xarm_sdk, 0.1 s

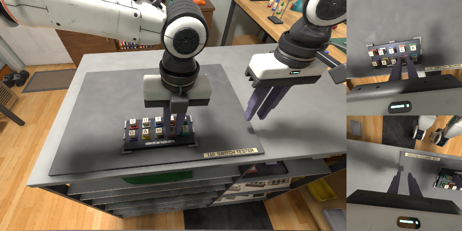R 406 -219 85, 0 0 -100, -10 99 0, 26. L 379 2 54, 0 7 -100, 10 -99 -7, 17. Base. Head 0 52. Camera 145 0 412, 62 0 -79, 0 -100 0
right.set_servo_cartesian([406.3, -218.6, 84.5, -179.8, -0.1, -174.0])
right.set_gripper_position(175)
left.set_servo_cartesian([379.0, 2.2, 53.8, -176.3, -0.5, 5.7])
left.set_gripper_position(114)
base.move(0.0, 0.0, 0.0)
head.move(0.0, 51.9)

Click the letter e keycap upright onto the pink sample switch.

right.set_servo_cartesian([406.2, -218.4, 84.7, -179.8, -0.1, -174.0])
left.set_servo_cartesian([379.0, 2.1, 55.7, -176.2, -0.6, 5.8])
left.set_gripper_position(214)
base.move(0.0, 0.1, 0.0)
